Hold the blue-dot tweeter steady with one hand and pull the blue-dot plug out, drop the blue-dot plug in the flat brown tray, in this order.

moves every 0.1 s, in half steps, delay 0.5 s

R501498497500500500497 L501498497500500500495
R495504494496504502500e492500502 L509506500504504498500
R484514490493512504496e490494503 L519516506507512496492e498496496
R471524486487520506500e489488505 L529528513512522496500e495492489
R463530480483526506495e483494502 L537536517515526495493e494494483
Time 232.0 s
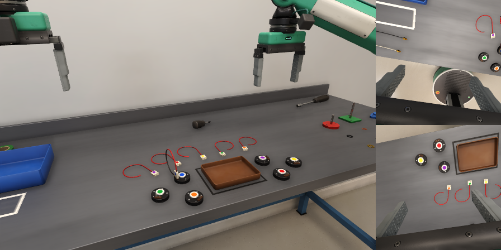C524 R561539408500600500406501467110e634523366 L429528352500600500594500534110e407512271

R458534478481530507500e484492504 L543542519519530493500e494508487
R456536479481530507496e484490504 L543544519521530492493
R456536479482532509500e484500504 L546546520519532493500
R456534479480532510496e481518503 L546542520519532493493
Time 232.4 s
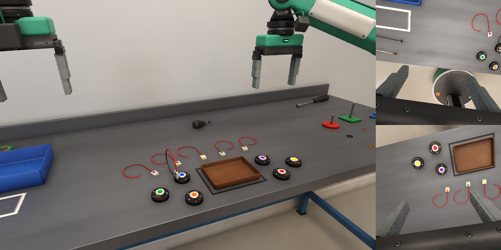C524 R559542407499600496404498472103e634522366 L431530353502600503596498528098e406512270

R456538479480530510500e477532503 L547544519518532491500
R454536480479530508495e479530502 L545544518518530491492e502542499
R454534480481532507500e480532501 L545544518521530492500e503544501
R454534480482532509496 L546544517521532492493e503542501
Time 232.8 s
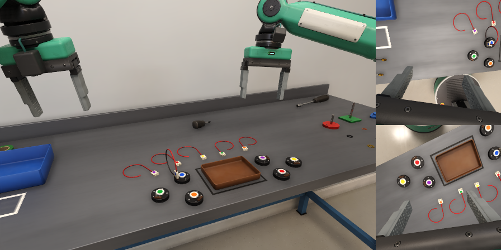C524 R549549403492598484401491494094e632520367 L440540358508598515599491506084e405513266

R454532480480530510500 L546540517519532493500
R457536481480530510495 L548542516519532493493
R455536482481530507500 L546542517519530493500
R455534482481530507496 L545542518519530493493
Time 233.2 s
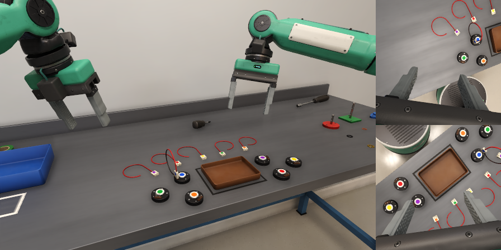C524 R539557399481594473403486519085e628525367 L449550363518595525597486482069e404519266

R454534480482532509500 L546542517518530491500
R455534482480532510495 L546544517518530491493
R455532482480530510500 L546542517519530493500
R454534485482530509496 L546542515521532492493
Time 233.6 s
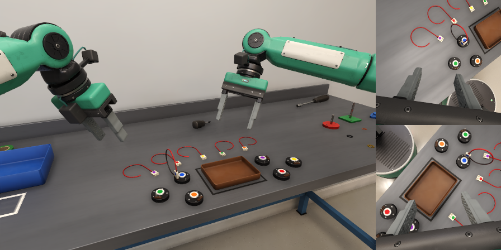C524 R530565396469588466411485543076e625532366 L459559367530590532589486457055e405528266

R454534483482530509500 L547542515519532493500
R454534485481530507497 L545542514519530493495e518536518
R460530486481528507500e491532491 L543536515517528494500
R465526488484526508500 L537534511515524495497
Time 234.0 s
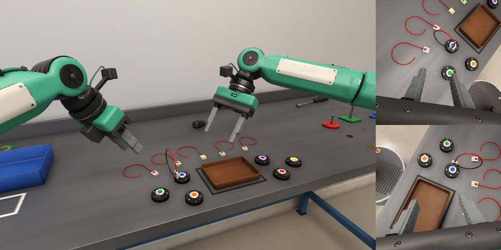C524 R520573392455581462424488564067e623540365 L468569371542583535577488437041e407536267

R472520489487522506500 L531526509513520496500
R478516491491516504500 L525522505509516496500
R486508494495510503500 L515510504507510496500
R494504496498504501497
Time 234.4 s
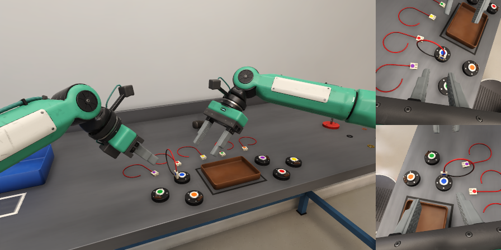C524 R509580389443573462440494580060e621549363 L477578374555576535559494420029e410544270

R501498497500502500497
L501498497
hold
hold
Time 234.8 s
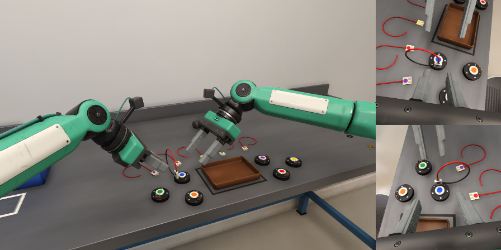C524 R504585387435568465452500588060e621554361 L483584377562571533547499412026e413550273

hold
hold
hold
L503496496
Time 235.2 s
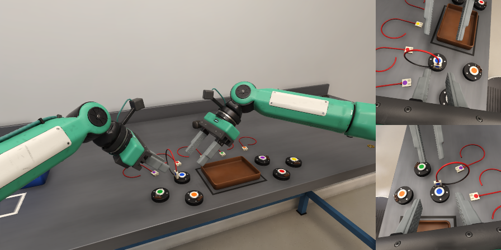C524 R503585387434567466454500589057e621554361 L484584377563570533547500412026e414551273

R503496496
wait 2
R498502496
R488520493501500502500
R473538486
R467546483
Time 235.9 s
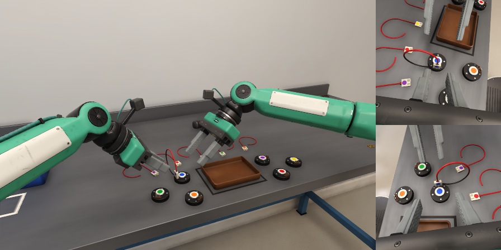C524 R503585387435567466454500589057e621554361 L484584377563570533547500412026e414551272

R469540482
R474530484
R480520487
R490508494
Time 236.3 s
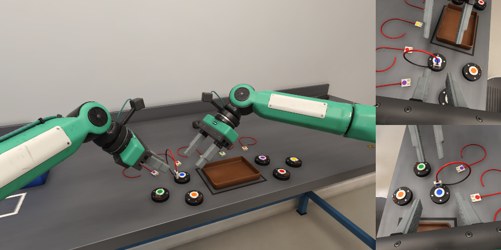C524 R502586387434567466454500589057e620555361 L484584377563570533547500412026e414551272

hold
R502498499
R503498496501500502460
R503498496501500502460
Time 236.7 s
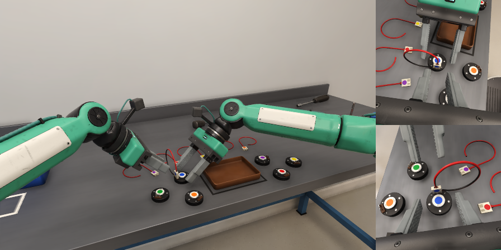C524 R495596383434567466454500589057e615560359 L484584377563570533547500412026e414551272

R502498499500500500460
R502498499500500500490
R502498499500500500490
R502498499500500500490
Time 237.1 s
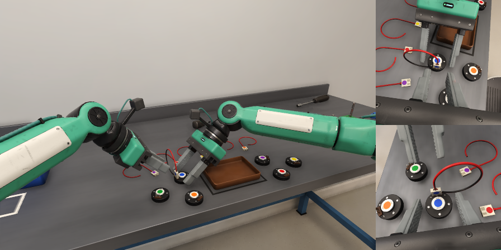C524 R494597383434567466454499589057e613561359 L484584377563570533547500412026e414551272

hold
R501504497
R501508497
R501514497
R502518499
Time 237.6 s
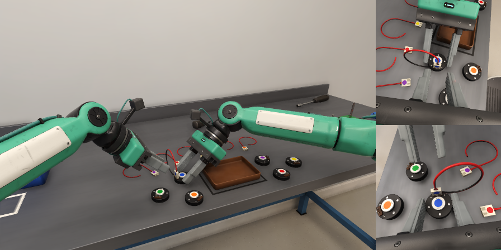C524 R494597382434567466454499589044e614561359 L484584377563570533547500412026e414551272

hold
hold
L514516511
L528534520498500501500
L536540523498502501500
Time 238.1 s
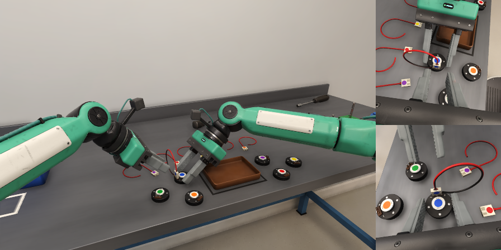C524 R494597383433566466454499589044e613561359 L484583376563570533547500412026e414551272

L531534518
L524526513
L515518508
L509508505
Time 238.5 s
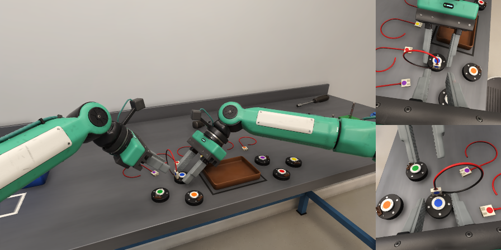C524 R494597383433566466453499588044e613561358 L485585377563570533547500412026e414552273

hold
hold
L500498500500500500474
hold
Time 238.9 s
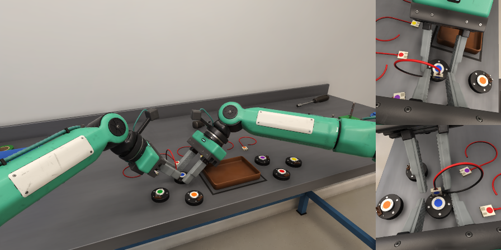C524 R494597383433566465453499588044e613561358 L491592381563571532546500411026e419556278

hold
hold
hold
hold
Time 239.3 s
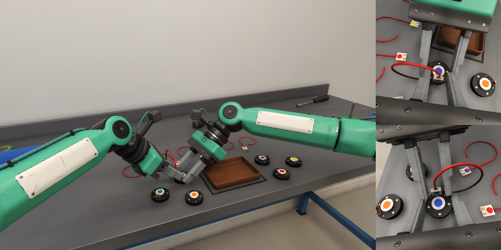C524 R494597383433566466453499588044e613561358 L492593382563571532546500411026e420556279

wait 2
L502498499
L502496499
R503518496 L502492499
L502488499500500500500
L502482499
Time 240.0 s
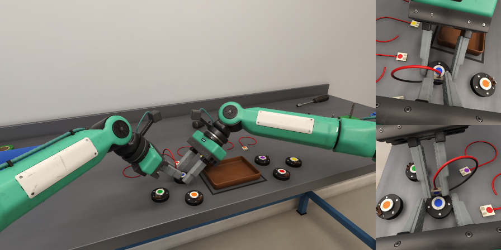C524 R494597383433566465453499588044e613561358 L492593382563571532546500411015e420556279

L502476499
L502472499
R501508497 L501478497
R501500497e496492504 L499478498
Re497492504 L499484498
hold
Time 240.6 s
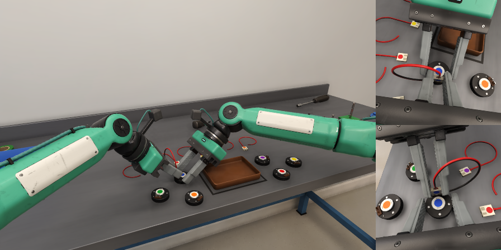C524 R494597383433565465453499588044e613562358 L492593382562572532546500411016e420556279

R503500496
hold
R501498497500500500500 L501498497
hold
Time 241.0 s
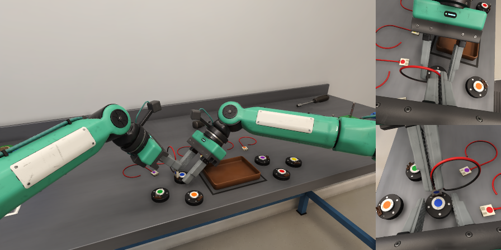C524 R494597383434566466454499589044e613561359 L492587382563571532546500411001e419554279

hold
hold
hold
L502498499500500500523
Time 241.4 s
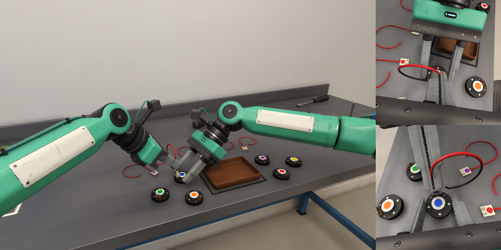C524 R494596383434566466454499589044e614560359 L492587382563571532546500411001e419553279

R502506499
R502510499 L502500499
R502514499 L503514496
R502520499 L503528496
L502532499
